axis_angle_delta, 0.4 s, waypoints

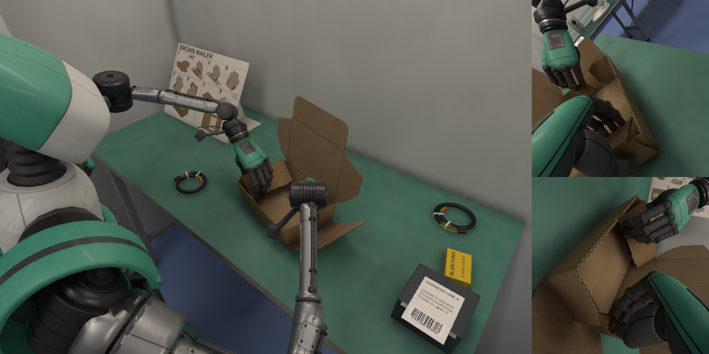R 562 -111 68, 53 -11 -84, 9 99 -7, 0, tips 16 38 124, 21 54 125, 4 52 125, -11 42 118, -28 50 109. L 506 96 53, 6 -5 -100, 4 100 -5, 46, tips 16 -19 124, 21 -80 125, 4 -80 125, -13 -77 122, -27 -78 109. Base. Camera 150 -533 668, 42 65 -63, 82 -57 -5

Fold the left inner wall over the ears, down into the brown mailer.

right position: 0.0 -0.1 -0.2; rotation: 0.02 1.00 -0.09 0.5; gripper: 0.4; thumb: 0.0 -0.2 0.0; index: 0.0 0.4 0.1; middle: 0.0 0.2 0.0; ring: 0.0 0.2 0.1; little: 0.0 0.3 0.0
left position: 0.0 0.0 -0.1; rotation: 0.91 -0.18 -0.38 0.2; gripper: 3.1; thumb: 0.0 -0.7 -0.1; index: 0.0 0.4 -0.1; middle: 0.0 0.2 0.0; ring: 0.0 0.1 0.0; little: 0.0 0.2 0.0
base: 0.0 0.0 0.0
